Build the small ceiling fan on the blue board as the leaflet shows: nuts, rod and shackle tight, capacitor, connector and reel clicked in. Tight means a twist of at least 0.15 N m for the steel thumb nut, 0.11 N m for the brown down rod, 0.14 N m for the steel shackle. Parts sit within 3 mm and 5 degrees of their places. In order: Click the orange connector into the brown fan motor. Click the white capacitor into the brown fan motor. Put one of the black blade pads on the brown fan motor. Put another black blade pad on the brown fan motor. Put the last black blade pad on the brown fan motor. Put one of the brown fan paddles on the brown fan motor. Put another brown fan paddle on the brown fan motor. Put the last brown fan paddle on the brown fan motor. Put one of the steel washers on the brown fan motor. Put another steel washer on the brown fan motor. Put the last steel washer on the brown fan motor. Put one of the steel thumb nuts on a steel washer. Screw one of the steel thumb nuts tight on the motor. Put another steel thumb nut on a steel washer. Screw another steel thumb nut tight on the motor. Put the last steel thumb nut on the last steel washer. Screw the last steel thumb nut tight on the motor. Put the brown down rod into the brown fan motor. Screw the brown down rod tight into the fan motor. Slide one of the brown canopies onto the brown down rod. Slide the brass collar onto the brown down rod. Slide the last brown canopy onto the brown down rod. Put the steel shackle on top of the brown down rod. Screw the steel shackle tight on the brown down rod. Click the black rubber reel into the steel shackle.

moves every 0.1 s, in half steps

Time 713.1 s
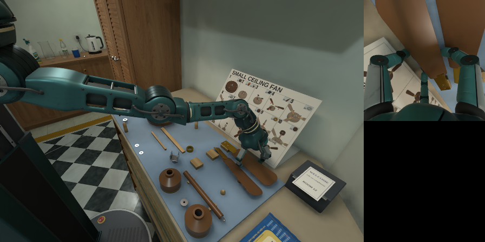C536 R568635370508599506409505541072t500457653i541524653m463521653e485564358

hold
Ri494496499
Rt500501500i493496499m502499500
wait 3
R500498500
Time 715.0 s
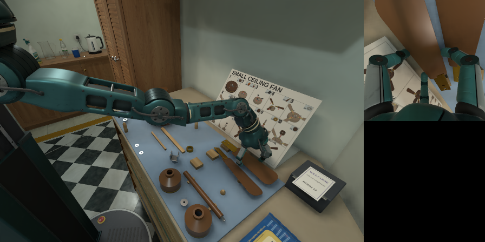C536 R568633370508599506409505541072t500457652i541524653m463521652e484566358

R500466500
R500466500
R500474498
R500484498
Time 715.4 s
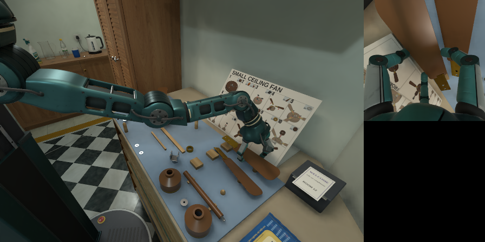C536 R568627370508599506409505540072t500457652i541524653m463521652e483568357

hold
hold
hold
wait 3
R492500511500498500500
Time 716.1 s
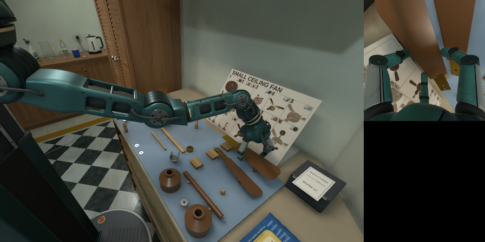C536 R568626370508599506409505540072t500457652i541524653m463521652e483568357

R480500527500496502500
R463498550501490504500
R449494570499484504500
R434490588497478507500
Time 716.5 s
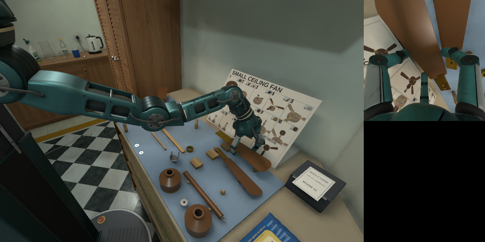C536 R562626378506600507407504536072t500457652i541524653m463521652e478574361

R421488598497472507500
R413484601497468508500
R413482597497466508500
R413480597501464508500
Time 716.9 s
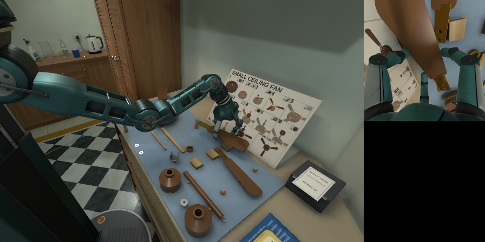C536 R543623401500600505401499512072t500457652i541524653m463521652e469581370

R409480596505464505500
R409480596506470501500
R411484596506478497500
R418488588503486492500
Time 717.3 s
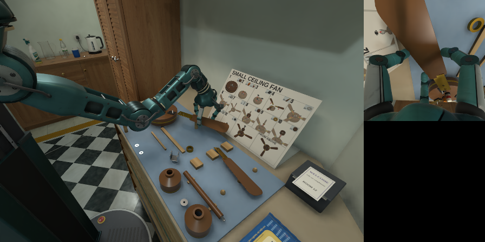C536 R524619422498600508401499490072t500457652i541524653m463521652e459587378

R428490575503494490500
R447494554503500490500
R468496533501502492500
R486500514
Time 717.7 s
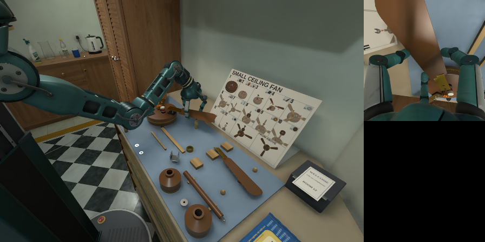C536 R512618434506599508401507488072t500457652i541524653m463521652e451590383

hold
hold
hold
hold
hold
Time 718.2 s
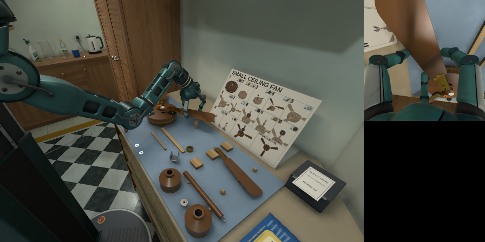C536 R512618435506599509401507488072t500457652i541524653m463521652e450590384

hold
R500502500
R500506500502502500500
R500510498
R500510498500500500500
